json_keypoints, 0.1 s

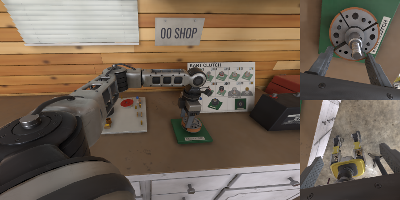R 326 -103 433, 0 0 -100, 0 -100 0, 110. L 476 264 80, 0 1 -100, -59 -81 0, 62. Base. Head 50 33. Camera 97 68 444, 54 64 -54, 77 -64 0
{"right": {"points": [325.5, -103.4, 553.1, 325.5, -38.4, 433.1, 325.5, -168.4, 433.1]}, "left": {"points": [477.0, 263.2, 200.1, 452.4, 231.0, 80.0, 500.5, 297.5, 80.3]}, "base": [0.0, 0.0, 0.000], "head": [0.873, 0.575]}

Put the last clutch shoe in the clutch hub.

{"right": {"points": [325.5, -103.5, 553.1, 325.5, -38.5, 433.1, 325.5, -168.5, 433.1]}, "left": {"points": [476.8, 263.2, 194.2, 455.3, 235.0, 74.0, 497.5, 293.4, 74.3]}, "base": [-0.3, -0.1, 0.000]}
